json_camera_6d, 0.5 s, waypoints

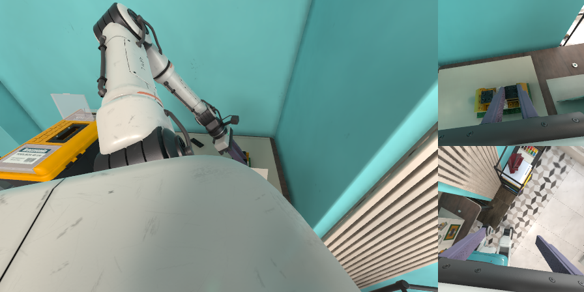R 303 237 8, 0 77 64, 29 61 -73, 128. L 103 63 690, 58 66 47, -11 64 -76, 30. Base. Head 73 40. Camera 606, 0 -77 -64
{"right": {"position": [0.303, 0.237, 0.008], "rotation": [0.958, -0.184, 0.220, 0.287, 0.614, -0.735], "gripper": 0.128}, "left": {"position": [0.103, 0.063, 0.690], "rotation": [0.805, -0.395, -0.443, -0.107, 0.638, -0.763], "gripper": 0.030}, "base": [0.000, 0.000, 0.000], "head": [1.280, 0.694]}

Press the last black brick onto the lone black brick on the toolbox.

{"right": {"position": [0.303, 0.237, 0.008], "rotation": [0.958, -0.184, 0.220, 0.287, 0.614, -0.735], "gripper": 0.128}, "left": {"position": [0.102, 0.073, 0.699], "rotation": [0.805, -0.395, -0.443, -0.107, 0.638, -0.763], "gripper": 0.001}, "base": [0.000, 0.000, 0.000], "head": [1.280, 0.694]}
